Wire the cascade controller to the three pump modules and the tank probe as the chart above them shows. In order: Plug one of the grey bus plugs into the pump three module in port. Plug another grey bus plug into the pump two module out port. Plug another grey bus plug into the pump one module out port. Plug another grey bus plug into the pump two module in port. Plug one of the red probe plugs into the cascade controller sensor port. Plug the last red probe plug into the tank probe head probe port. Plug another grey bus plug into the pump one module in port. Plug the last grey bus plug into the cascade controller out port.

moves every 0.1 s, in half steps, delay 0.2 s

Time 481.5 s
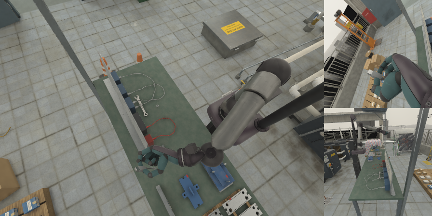C564 R488644262427523436441526577004t519533606i518559608m507546562r490543556l478542551e599606338

R501498496 B498497500
R501498496 B498496500
R503498492 B497495500
R501498487 B496494500
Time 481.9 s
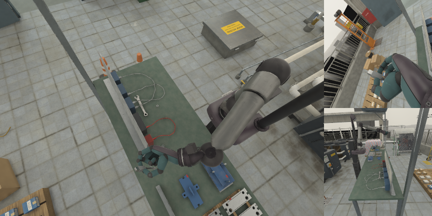C564 R488644263427523436441526577004t519533606i518559608m507546562r490543556l478542551e598606339

R501498484 B496493500
R501496482 B496492500
R500498477 B495491500
R500500475 B494491500
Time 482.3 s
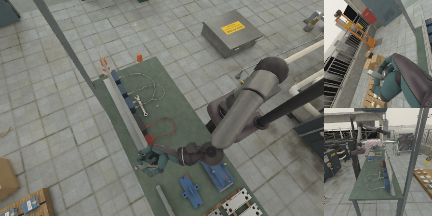C564 R488644263427523436441525577004t519533606i518559608m507546562r490543556l478542551e597606341

R503498472 B494490500
R503498469 B494489500
R501498467 B493488500
R500500466 B493487500
